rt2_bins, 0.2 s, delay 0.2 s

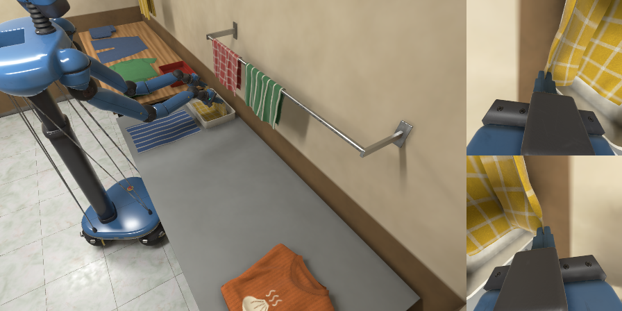R 813 -58 142, 83 0 -56, 56 0 83, 3. L 813 182 143, 83 0 -56, -56 -1 -83, 3. Base. Camera 129 -1434 1133, 35 62 -70, 87 -50 -1

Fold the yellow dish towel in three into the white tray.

0 117 128 128 128 137 129 243 117 127 127 128 137 127 255 128 128 128
